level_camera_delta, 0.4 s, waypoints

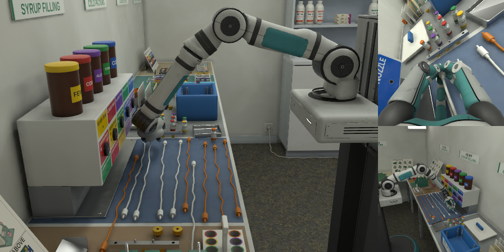R -149 512 1414, 2 48 88, -1 88 -48, 9, tips 0 -9 145, 11 -3 145, 9 11 146, -8 11 146, -11 -4 146. Base. Camera 1375, -1 33 94, 100 2 0

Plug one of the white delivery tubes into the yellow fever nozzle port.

R508471479464477490512t500523483i469510474m478472472r521473473l533511471 B500500500
